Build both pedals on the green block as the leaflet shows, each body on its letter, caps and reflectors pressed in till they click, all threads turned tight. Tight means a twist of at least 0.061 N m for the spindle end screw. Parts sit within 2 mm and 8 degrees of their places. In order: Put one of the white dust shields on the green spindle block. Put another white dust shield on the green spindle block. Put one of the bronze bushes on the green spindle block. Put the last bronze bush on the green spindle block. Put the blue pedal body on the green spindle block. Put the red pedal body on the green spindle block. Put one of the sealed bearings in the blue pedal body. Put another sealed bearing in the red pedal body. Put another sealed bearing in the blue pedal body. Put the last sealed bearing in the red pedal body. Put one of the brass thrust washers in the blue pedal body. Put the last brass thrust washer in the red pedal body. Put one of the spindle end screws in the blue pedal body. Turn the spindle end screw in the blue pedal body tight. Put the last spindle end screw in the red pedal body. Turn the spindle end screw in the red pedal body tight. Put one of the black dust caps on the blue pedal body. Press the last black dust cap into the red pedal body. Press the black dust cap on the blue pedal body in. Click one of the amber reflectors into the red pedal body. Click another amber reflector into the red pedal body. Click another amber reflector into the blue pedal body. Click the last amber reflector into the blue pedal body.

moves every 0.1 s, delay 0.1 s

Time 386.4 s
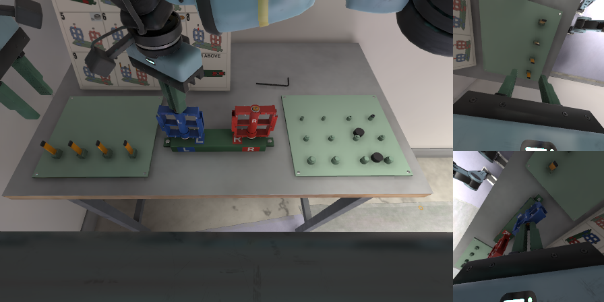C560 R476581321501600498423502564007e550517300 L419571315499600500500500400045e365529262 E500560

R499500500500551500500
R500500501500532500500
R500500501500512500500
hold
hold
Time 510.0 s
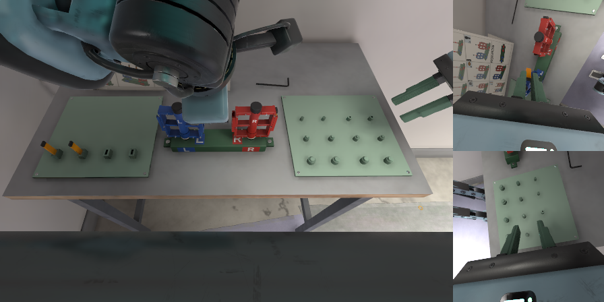C560 R590590327439579500499500600036e640539251 L497565314505585552504552415011e418521300 E500560

L508507501
L503504501
L500502501
hold
L500501500
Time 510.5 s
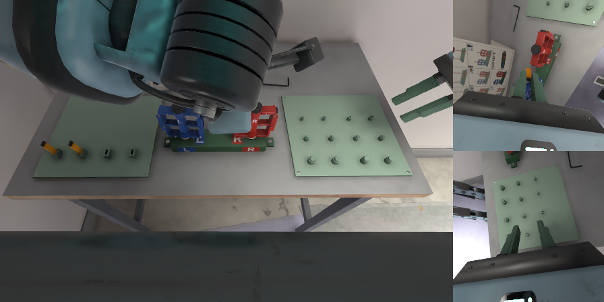C560 R590590327439579500499500600036e640539251 L501568315506583556505556417011e423523301 E500560

hold
hold
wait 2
L501501500500499500500
L502503499500498500500
L503506499500498500500
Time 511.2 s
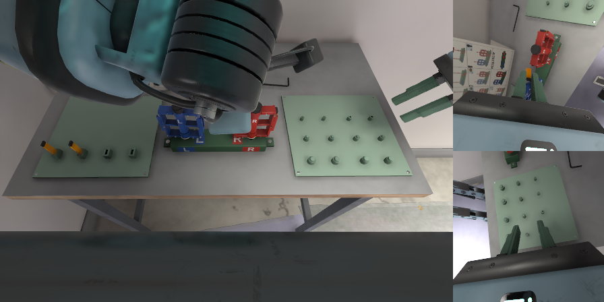C560 R590590327439579500499500600036e640539251 L502569315506583556505556417011e424523302 E500560

L503507499500498500500
L503506500
L503505500
L503505500
L503505500
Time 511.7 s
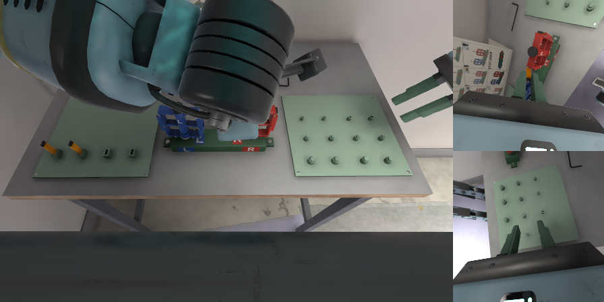C560 R590590327439579500499500600036e640539251 L503572315504583556507556417011e426524302 E500560

L501504500
L500504500
L500504500
L500504500
L500504500
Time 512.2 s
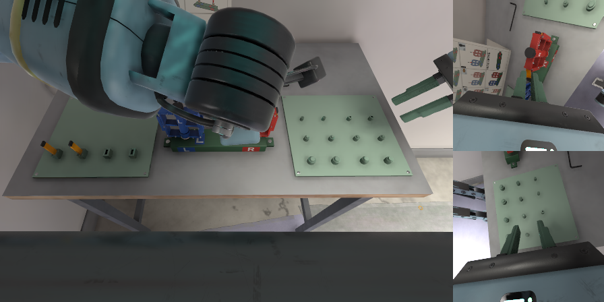C560 R590590327439579500499500600036e640539251 L504574315504583556507556417011e427526303 E500560

hold
L500501500
hold
hold
L501500500496500500500
L501499500492501500500
